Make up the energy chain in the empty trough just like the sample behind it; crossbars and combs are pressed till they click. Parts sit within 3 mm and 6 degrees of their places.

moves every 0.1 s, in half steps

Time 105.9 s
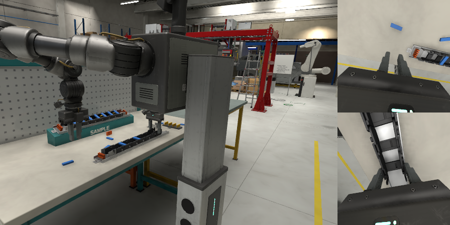C514 R482612577501600500417500556057e511508617 L402586469500600500556500583022e368489428

R500516500
R501510498
R500504500
hold
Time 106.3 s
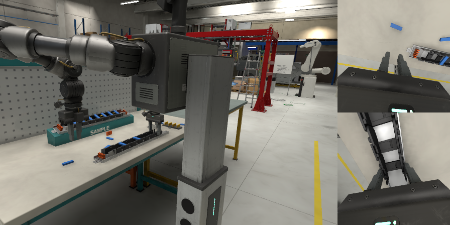C514 R482615577500600500417500556057e511510617 L402586469500600500556500583022e368489428

hold
R500502500500500500510
hold
hold
hold
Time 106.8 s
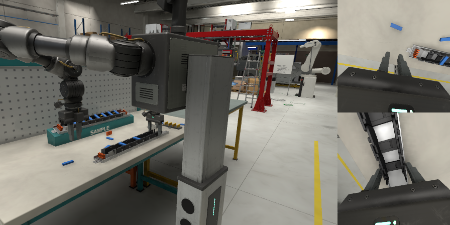C514 R482615577500600500417500556067e511510617 L402586469500600500556500583022e368489428

hold
hold
R500478500
R500458504500504500500
R498448525500524500500
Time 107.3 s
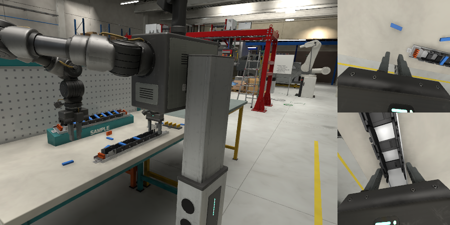C514 R481611577500600500418500557067e512507617 L402586469500600500556500583022e368489428

R499458547500546500500
R497472564500564500500e544472516
R497486572500570500500e543478515
R497496572500574500500
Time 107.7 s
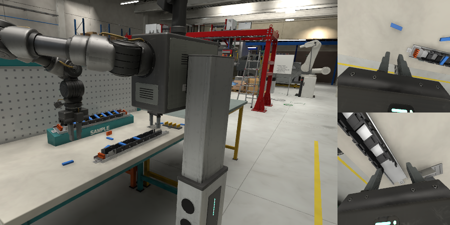C514 R481605588500600500443500582067e519502620 L402586469500600500556500583022e368489427

R495498568500572500500
R496500563500572500500
R497500562500572500500
R497500564500574500500
